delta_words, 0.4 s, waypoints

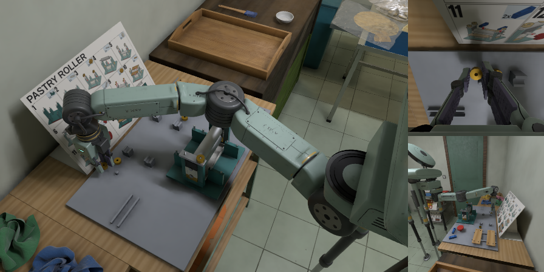R -307 791 535, 0 100 1, 46 0 89, 21. Camera 845, 0 77 63, 100 0 0

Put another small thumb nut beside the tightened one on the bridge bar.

R right 49 up 42 near 6 ccw 32 close 6
